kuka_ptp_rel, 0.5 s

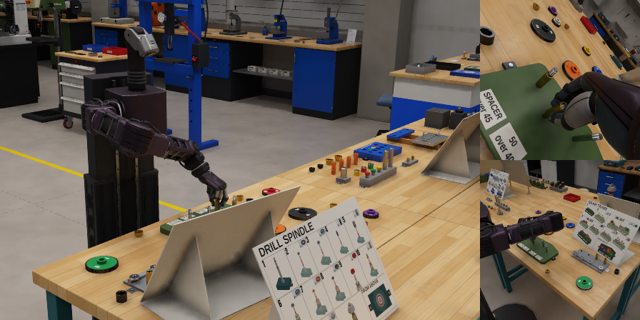R joints 91 5 -114 122 -142 68 -85, 359 132 923, 0 0 -100, 78 62 0, 9, tips 13 29 104, 20 49 105, 5 51 105, -9 36 47, -18 35 43. Torso joints 691. Base. Camera 2007 -935 1671, -78 55 -29, 57 82 2

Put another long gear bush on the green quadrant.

PTP_REL {A1 -1.61, A2 -0.07, A3 -1.24, A4 -1.02, A5 -2.01, A6 -0.50, A7 0.19}
GRIP(0.0)
SET_index({index_x -0.4, index_y 1.0, index_z 0.0})
